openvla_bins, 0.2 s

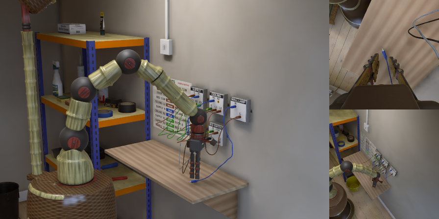R 150 304 2106, -2 97 25, 35 -22 91, 33. Base. Camera 854, 0 -97 -24

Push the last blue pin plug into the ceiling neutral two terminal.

128 146 133 128 130 127 57 128 128 128
